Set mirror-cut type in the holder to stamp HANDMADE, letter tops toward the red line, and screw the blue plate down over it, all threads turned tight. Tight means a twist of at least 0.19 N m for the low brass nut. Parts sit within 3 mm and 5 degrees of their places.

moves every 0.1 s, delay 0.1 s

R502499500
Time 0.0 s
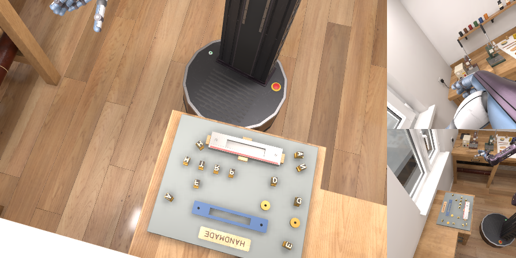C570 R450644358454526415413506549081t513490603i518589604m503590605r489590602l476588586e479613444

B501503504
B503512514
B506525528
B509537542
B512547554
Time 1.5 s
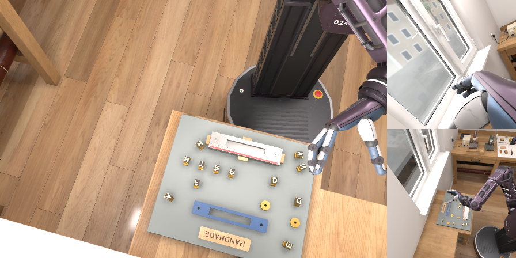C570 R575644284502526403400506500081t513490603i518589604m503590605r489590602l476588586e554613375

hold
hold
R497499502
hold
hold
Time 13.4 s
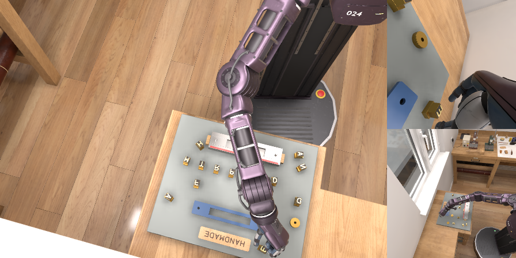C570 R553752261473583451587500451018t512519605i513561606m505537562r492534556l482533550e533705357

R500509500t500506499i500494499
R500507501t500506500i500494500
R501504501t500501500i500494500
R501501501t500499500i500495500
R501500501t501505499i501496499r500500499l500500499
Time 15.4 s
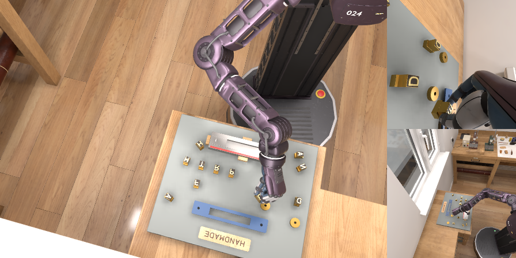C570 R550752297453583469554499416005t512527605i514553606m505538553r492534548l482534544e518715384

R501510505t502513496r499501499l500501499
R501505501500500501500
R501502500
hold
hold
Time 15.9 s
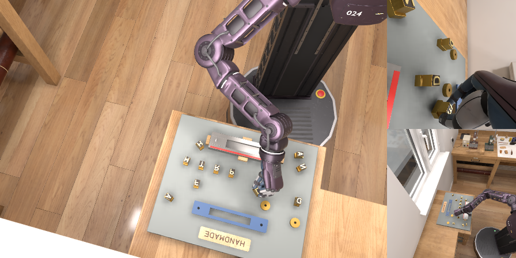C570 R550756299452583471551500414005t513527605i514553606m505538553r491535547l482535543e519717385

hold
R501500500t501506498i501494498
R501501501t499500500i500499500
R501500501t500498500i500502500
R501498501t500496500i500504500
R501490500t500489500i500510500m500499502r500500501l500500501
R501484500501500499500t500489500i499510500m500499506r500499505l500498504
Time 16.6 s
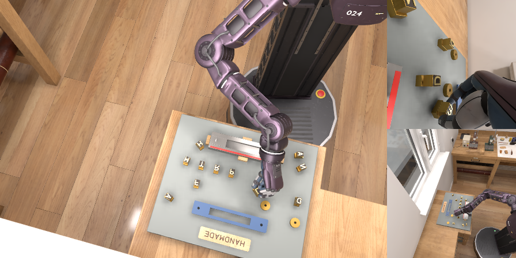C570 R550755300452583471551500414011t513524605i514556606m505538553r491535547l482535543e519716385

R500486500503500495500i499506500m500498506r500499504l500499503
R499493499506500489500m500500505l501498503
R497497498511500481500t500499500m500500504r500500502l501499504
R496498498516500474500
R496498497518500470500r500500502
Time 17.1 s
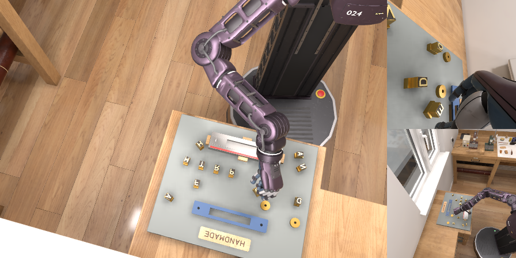C570 R550751299468593481551500414024t513514605i513564606m505536561r491534552l482532548e515711383

R496499497518500469500r500500502
R496499497518500468500
R497499497518500468500r500500502
R497499497518500469500m500500501
R498500498517500470500
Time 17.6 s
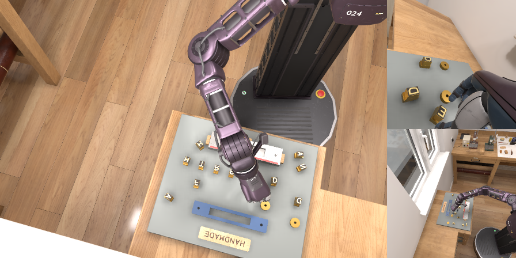C570 R549751299519597512552501414024t512514605i513564606m505536562r492534555l482532550e517708376

R499500499513500476500
R500500500509500484500
R501500500505500492500
Re501497496
hold
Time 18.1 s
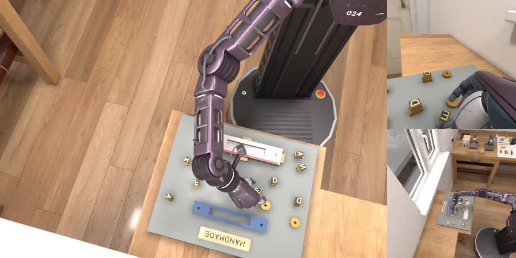C570 R549751298547584528552500414024t512514605i513564606m505536563r492534555l482532550e522709370

R500499501
hold
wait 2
R500500501
hold
hold
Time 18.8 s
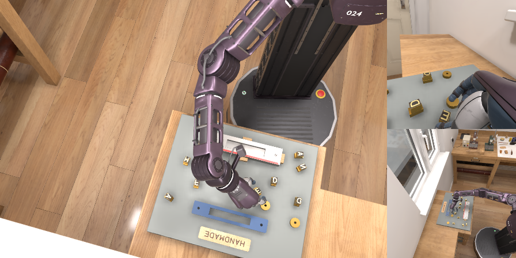C570 R549751298547584528552500414024t512514605i513564606m505536563r492534555l482532550e521708370

hold
R502504501t500506500i500493500
R503508501
R502510501t500506500i500493500
R502509500t500505500i500493500
R501507500t500505500i500493500
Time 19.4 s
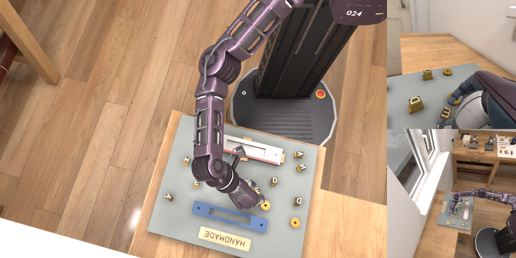C570 R549755298547584528552500414013t513521605i513556606m505536563r492534555l482532550e522709370

R501505500t500505500i501492500
Rt500506500i501493500
Rt500502499i501496499
Rt500507498i501492497m500500499r500500499
Rt501511496i502488495m500500497r500500497l500501498
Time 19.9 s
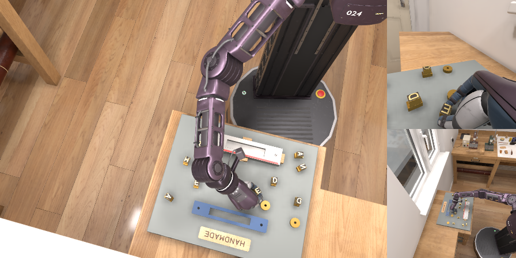C570 R549756298547584528552500414007t513524605i513551606m505536563r492534555l482532550e523710370

R501496501t501514496i502487495l501500498
R501491501m500500497l501500498
R501485501m500500497r500500498l501500498
R500481502r500500498e490491505
R501479510499506499500m500500497r500500498l500500498
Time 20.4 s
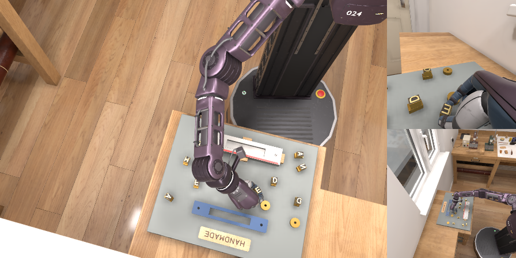C570 R550753298547584528552500414006t512524605i513550606m505536558r492534552l483533547e521708371

R502480521498514498500
R503486536496525496500m500500497r500500498l500500498
R504491546494533495500
R506496546494532495500
R507498540495527496500t502514496m500501498r500501498l500501499e476472552
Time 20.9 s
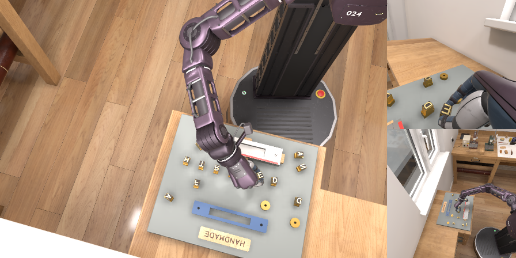C570 R550746312556583504518493402006t512524605i513550606m505537554r492534549l482533544e504702399

R510500534495522496500e491490544
R510500530495520496500e506515548
R507501527496519497500e518531550
R502501521497516499500e521531541
R500501512e514518524
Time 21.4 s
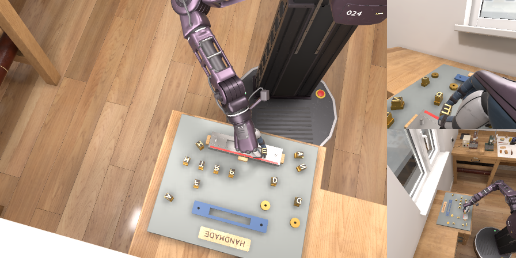C570 R553746326557579477481485403007t513524605i513550606m506538553r492535548l482534543e506707422

R500502503500503500500e506507508
Re501500500
hold
R501500500
hold
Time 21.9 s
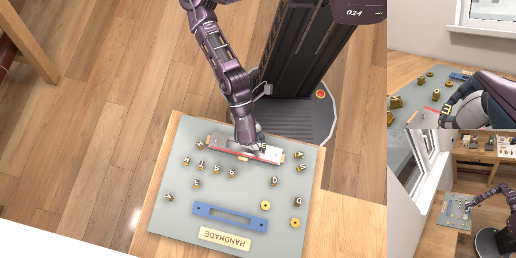C570 R553746328556579473477484404007t513524605i513550606m506538553r492535548l482534543e508709424

R501502500500501500500
R501507500500502499500
R501511500499503499500
R501511500
R501509500
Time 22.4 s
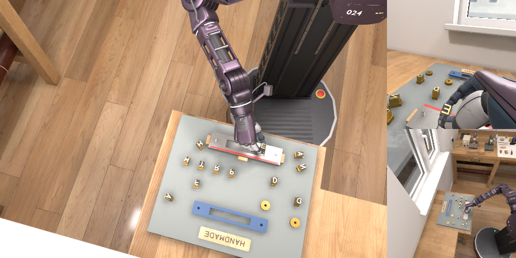C570 R553750328556578471474484405007t513524605i513550606m506538553r492535548l482534543e511713425

R501506499t503513496r500501499l500501499
R501505500501500500500
R502503500503500499500
R501502500505500499500
R501502499509500498500
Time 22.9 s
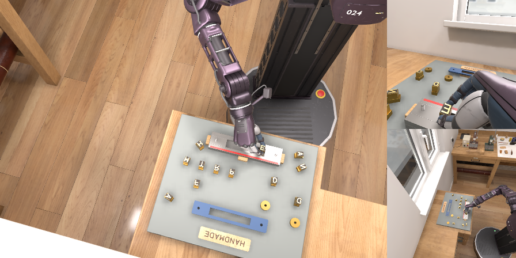C570 R553752328556578473474486405007t514525604i513550606m506538553r492535547l482535542e511713424

R500503498510500497500
R500504498509500498500
R501504498506500499500
R502502499503500501500
R503501499501500502500
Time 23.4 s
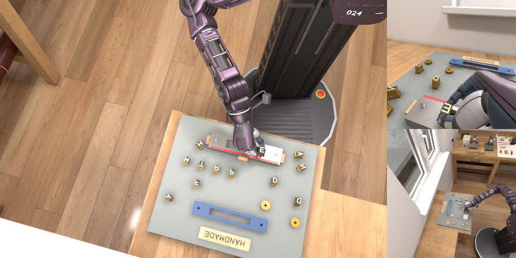C570 R553754327559579483473499404006t514525604i513551606m506538553r492535547l482535542e508711419

R503500499501500502500
R503500499501500502500
hold
hold
hold
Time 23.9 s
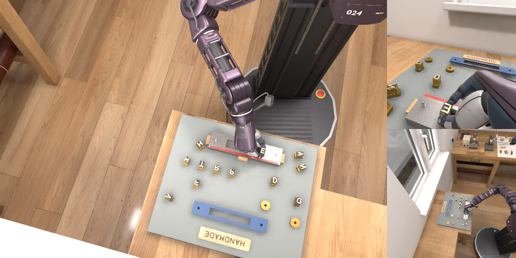C570 R554754327556581484473500404006t514525604i513551606m506538553r492535547l482535542e509712418

hold
hold
R502499499
hold
hold
R501500500
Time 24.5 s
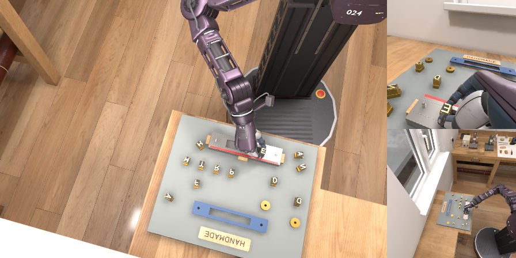C570 R554754327556581484473500404006t514525604i513551606m506538553r492535547l482535542e509712418

hold
hold
Rt500507498i501492497
R501501500t500501500i500499500
R501500500t500498500i500502500
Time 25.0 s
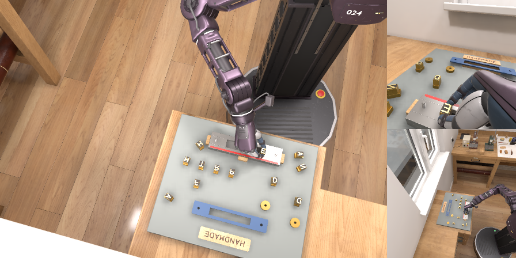C570 R554754327556581484473500404007t513525604i513551606m506538553r492535547l482535542e509712418

R501499500t501497500i500504500
R501496500t500493500i500510500m500500501r500500501l500500501
R501493500t500489500i500512500m500500502r500498503l500499503
R501489500t499493500m500498506r500499505l500498505
R503486496500499500500t499497500m500498506r500499503l500499503
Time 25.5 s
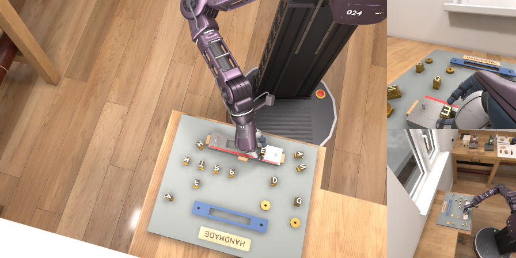C570 R554752327556581484473500404022t513515605i513562606m505537554r492534549l482534544e508711418

R509484478500496501500i499501500m500499506r500500502
R516487459501492503500m500501504r500501503l501500501
R519501448501490504500r500500503
R519515450501491503500l500500501
R513515469501494502500r500500502l500500501
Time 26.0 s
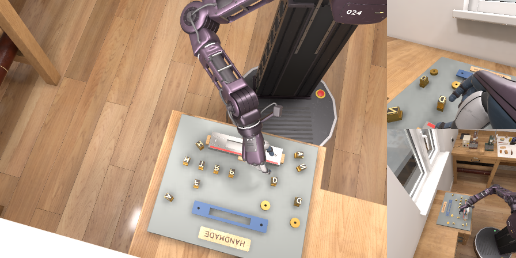C570 R559749312555583491484500401024t513514605i512565606m506536562r492534554l482533548e512715399

R506507488l500500501
Rr500500501l500500502
hold
hold
R501504499t500505500i501493500
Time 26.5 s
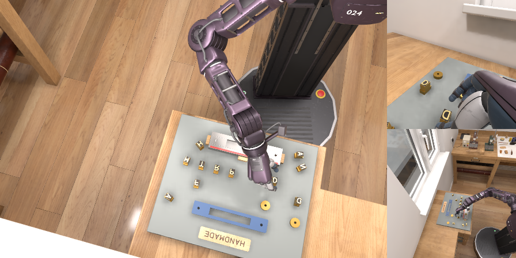C570 R561752307554584493487500401024t513514605i512565606m506537562r492534555l482533550e514716395

R501507498
R501509499t500505500i500493500
R500509500499499500500t500505500i500493500
R500508500t500504500i500493500
R501505500t500505500i501492500
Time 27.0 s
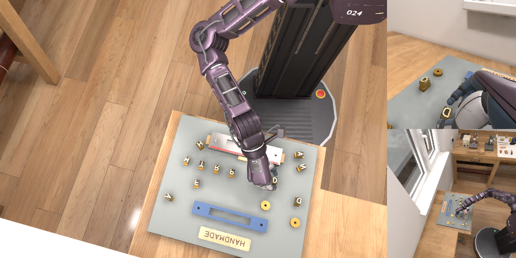C570 R561756306554584493488500401011t513521605i513554606m506537562r492534555l482533550e516717395

Rt500505500i501492500
Rt500502500i500497499
Rt500504499i501493498
Rt501509497i502489496m500500498r500500498l501500498
R501497500t501513496i502486495m500500497
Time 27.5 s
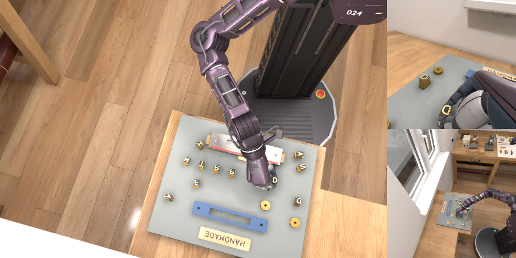C570 R561756306554584493488500401008t513523605i513550606m506537562r492534555l482533550e516717395

R501492500i502487495r500500497
R501485500t501514496i502486495m500500497l500500498
R500481501t501513496r500500498
R497479507499501500500m500500497r499500498l500500498
R493480516497502499500
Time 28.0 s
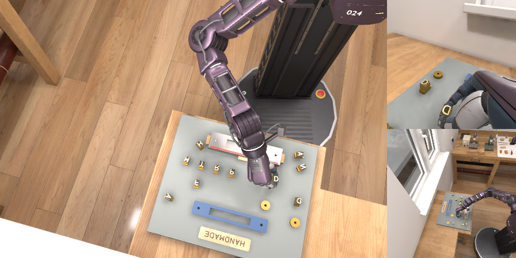C570 R561751306554584493488500401007t513524604i513549606m506537558r492534552l482533547e514715396

R487486528495504499500t501513497m500500497r500500498l500501498
R483491537493505498500
R482497542491506498500m500500498r500501498l500501498
R483500541491505498500
R487502532494504499500
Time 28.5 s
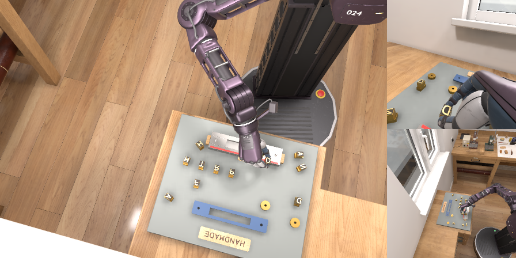C570 R553746321555581479480489403007t513523605i513549606m506537554r492534549l482534544e506708417

R490502521496503499500m500501499r500501498l500501499
R495502510
hold
hold
hold
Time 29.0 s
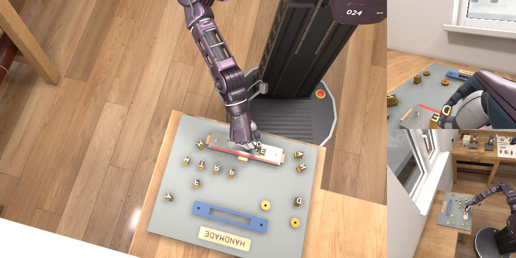C570 R550746329555579473476484404008t513523605i513549606m506538553r492535547l482535543e506706424

R501505499499501500500
R501509499499501499500
R501511499499501499500
R501510499
R501507500
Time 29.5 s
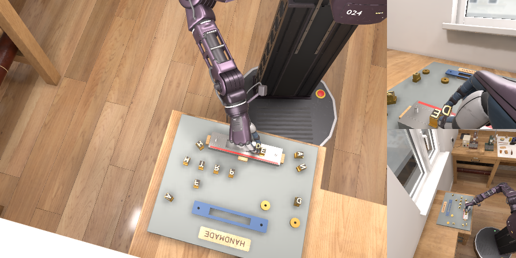C570 R550750328556578472475483405008t513523605i513549606m506538553r492536547l482535543e508709425

R501505500
R501503501502500500500
R501502500504500499500
R501502499508500498500
R500503497510500497500
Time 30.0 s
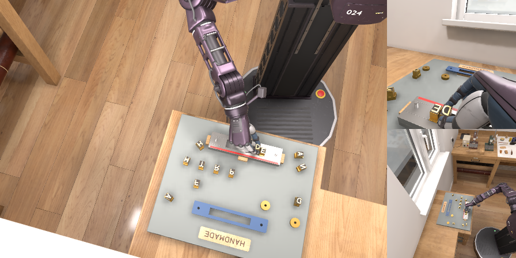C570 R550752329557579476475489404007t512524605i513549606m506538553r492536547l482535543e507708423

R500503497509500498500
R501504498507500499500
R502503499504500500500
R503501498502500501500
R503500499501500502500
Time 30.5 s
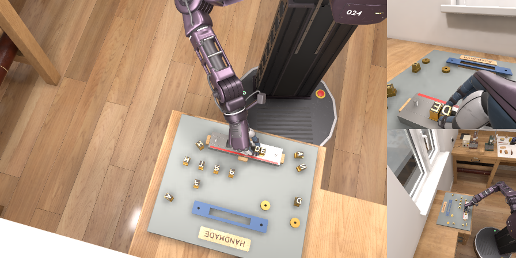C570 R550754328558580484475499403007t512524605i513549606m506538553r492536547l482535543e505706419

R503500499500500503500
R502500499500500502500
hold
Rt502513496r500501500
hold
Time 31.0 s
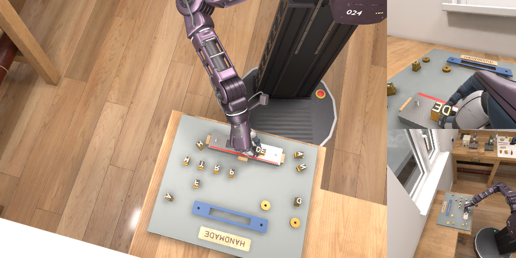C570 R550754328556581484475499403008t512523605i513549606m506538553r492536547l482535543e506707418

hold
R501500500t501507499i501493498
Rt499500500i500499500r500499500
Rt500498500i500502500
R501499500t500496500i500504500
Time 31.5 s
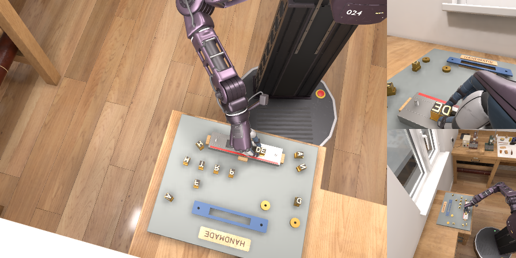C570 R550754327556581484475499403010t513522605i513550606m506538553r492536547l482535543e506707418

R501497500t500490500i499513499m500500502r500500501l500500501
R501495500t500489500i499515499m500499505l501498504
R501492500t500496499i500510499m500499503r500499505l500499503
R500490499500499501500i500503500m500500505r500499504l500498504
R493489495501495505500t500502500m500500505l500500503
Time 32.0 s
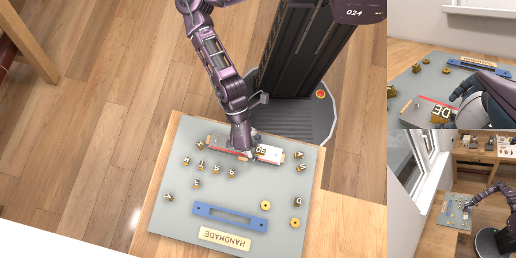C570 R550750327556582485475499403024t513514604i512565605m506537559r492534552l482533547e505706418

R484488488502489511500r500500502
R468490480503480520500l500500501
R456492473503474527500r500500502l500500501
R449494470500471530500
R450496471497469530500r500499502l501499501
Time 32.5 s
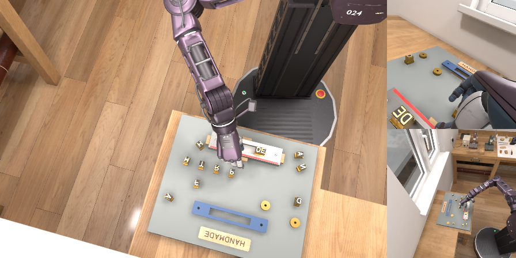C570 R533747318528596501509499400024t513514605i512564606m506537562r492534554l482534549e499692403

R451499473493469530500
R451502474490469530500
R451505474487469529500
R450507474484469529500
R450508475481470526500
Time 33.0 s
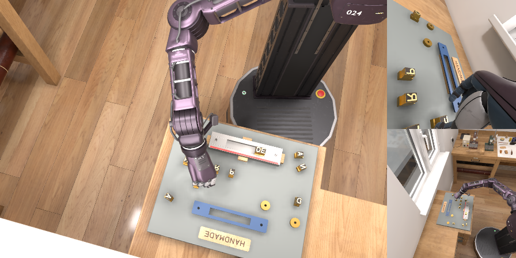C570 R507749304482597486558499419024t513514605i512564606m506537562r492533555l482533550e503696393

R450508477480471524500
R460507482483477518500
R473505488487484512500
R487503494493492507500
R495501499497497503500
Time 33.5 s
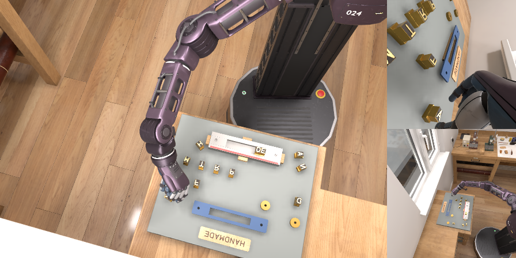C570 R489751295469584454583500444024t513514605i512564606m506537562r492533555l482533550e508702386

R500500501
hold
hold
R502503500t500505500i500494500
R503507500
R503509500t500505500i500494500
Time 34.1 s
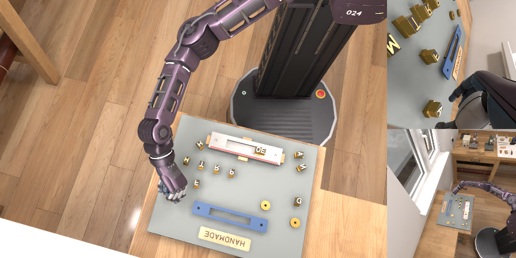C570 R489752295469583454583500444020t513517605i512561606m506537562r492533555l482533550e509703385

R501509500t500505500i500494500
R501507500t500504500i500494500
R501504500t500505500i501493500
R501502501t500505500i501493500
Rt500505500i501493500
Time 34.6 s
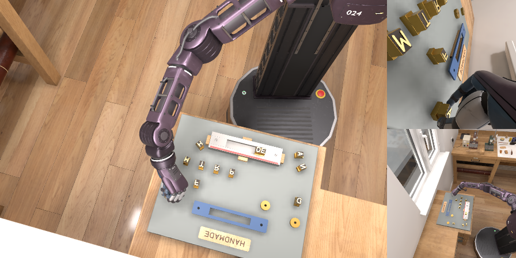C570 R489756294469583454583500444009t513523605i513552606m506537562r492533555l482533550e510704384

Rt500503499i500496499
R501499501t501508498i501492497m500499499r500501499l500500499
R501496501t502512496i502488495m500500497r500500497l500500498
R501491501t501513496i502487495
R501484500t501514496i502486495m500500497r500500498l501500498
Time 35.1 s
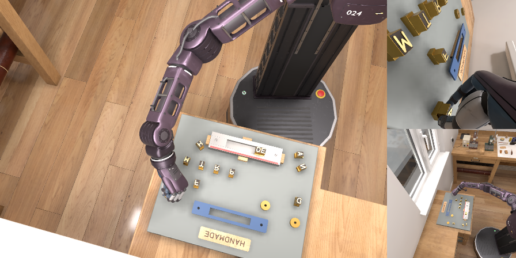C570 R489755295469583454583500444007t513524605i513550606m506537559r492534553l482533548e509704385

R503479501m500500497r500500498l501501498
R510475503500502501500r500500498
R519476506500503500500m500500497r500500498l500500498
R532481510500504500500
R544488514500505500500m500500498r499500498l500500498
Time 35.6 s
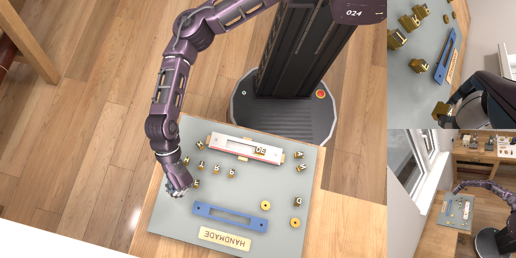C570 R496745297467583455581501441007t513524605i513550606m506537555r492534550l483533545e504698392

R552494516499506500500
R553497517499506499500m500501498r500501498
R553499517500506499500
R553501516500506499500
R552504515500507499500
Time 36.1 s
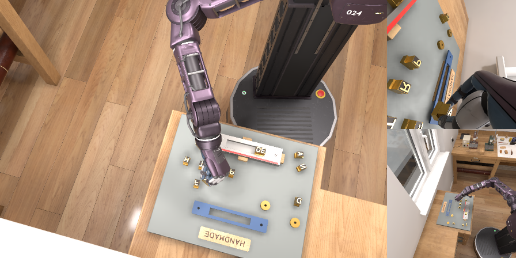C570 R520744305462583459574501433007t512524605i513550606m506538553r492534548l482533544e501696400

R551508515500507499500
R550513515500507500500
R548518515500506500500
R538521512500505500500
R526521508500503500500
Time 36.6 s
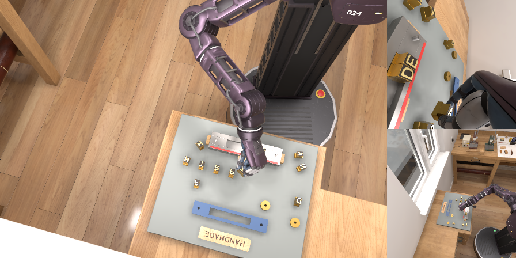C570 R543751312458583463566500425007t512524605i513550606m506538553r492534548l482533544e511713402

R514518504500502500500
R505512502
R501506501
hold
hold
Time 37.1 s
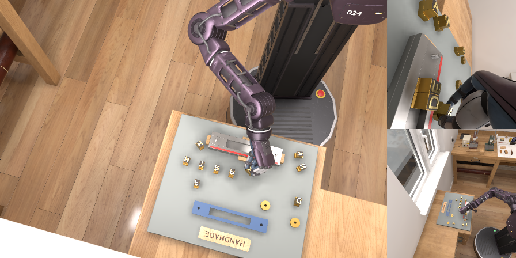C570 R546756314458583463565500424007t512524605i513550606m506538553r492534548l482533544e514718403

R501500500t502510497i502490497r500501499l500501500
Rt500504499i500497499r500501500l500501500
Rt500499500i500501500r500499500l500499500
R501498500t500497500i500503500r500499500l500499500
R501490500t500495500i500504500
R501482500501500500500t500488500i500515499m500498503r500500503l500500502
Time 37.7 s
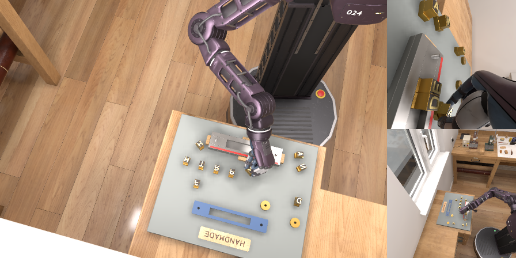C570 R546756314458583463565500424011t513522605i513552606m506538553r492534548l482533544e514717403

R500484499504500496500t500493500i499512500m500499503r500499503l500499503
R499492499508500491500i500507500m499499506r499500506l500500505
R498498498513500484500i500501500m499500505e491487490
R497499498518500479500m500500505
R497499497521500476500m500500503r500500502l500500501
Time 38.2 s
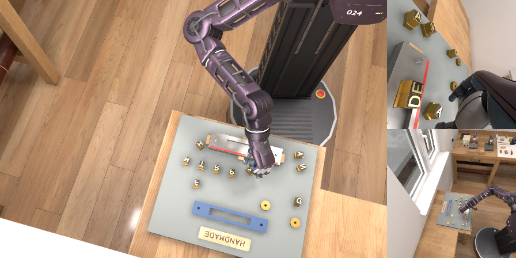C570 R546751314471592475565500424024t512514605i513564606m505536559r491534554l482533549e510711398

R496498497521499475500m500500502
R497498497521499474500
R497499498520500476500l501500501
R499499498516500481500
R500499499511500487500
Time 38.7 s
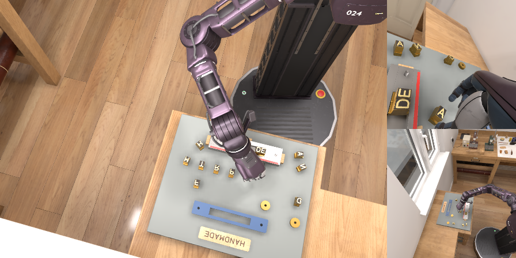C570 R545751313511599510566500425024t513514605i513564606m505536562r492534555l482533550e511709389

R501499500506500493500
R501499500502500497500
hold
R501500501
hold
